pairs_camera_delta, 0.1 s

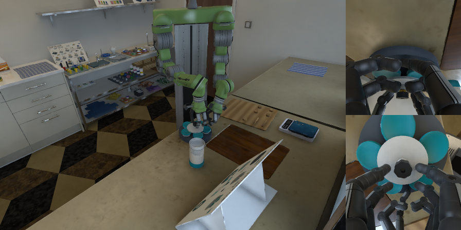R 148 45 1185, 5 84 54, -36 -49 80, 40, tips 18 -28 147, 18 28 147, -18 28 147, -18 -27 147. L 213 56 1236, -36 88 30, 47 45 -76, 0, tips 0 0 146, 18 -11 108, -18 -11 108, -18 11 108. Base. Camera 759, -5 -84 -54

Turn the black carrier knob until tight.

R: position x=-4 y=-4 z=+6 rotation rx=-1.2 ry=-24.0 rz=-15.3 thumb thumb_x=+0 thumb_y=+0 thumb_z=+0 index index_x=+0 index_y=-1 index_z=+0 middle middle_x=+0 middle_y=+0 middle_z=+0 ring ring_x=+0 ring_y=+0 ring_z=+0 | L: position x=+0 y=+2 z=+2 rotation rx=+0.2 ry=+0.1 rz=-0.2 thumb thumb_x=+1 thumb_y=+2 thumb_z=+2 index index_x=+0 index_y=-1 index_z=+1 middle middle_x=+0 middle_y=+0 middle_z=+0 ring ring_x=+0 ring_y=+0 ring_z=+0
